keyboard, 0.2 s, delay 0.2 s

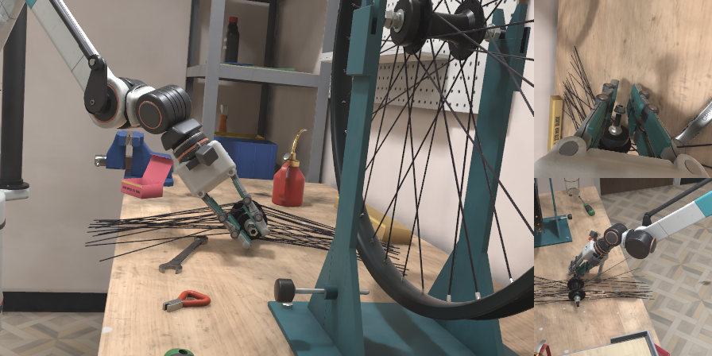R -5 236 936, 66 75 -11, -75 65 -9, 23. Camera 275, 1 15 99, 100 -10 0

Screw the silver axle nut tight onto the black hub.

> a1 f2 i1 l8 x23
